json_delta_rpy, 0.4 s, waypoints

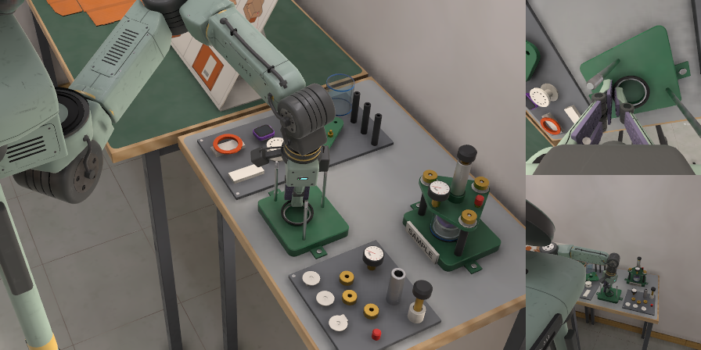R 603 -140 38, 9 18 -98, -46 -86 -20, 3. Base. Camera 64 -926 1005, 37 62 -69, 86 -50 1

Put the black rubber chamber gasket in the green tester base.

{"arm": {"position": {"x": 0.0, "y": 0.0, "z": -4.0}, "rotation": {"roll": 0.1, "pitch": -0.2, "yaw": 0.1}, "grip": 0.00}, "base": {"forward": -0.6, "left": -0.2, "turn_left": 0.0}}
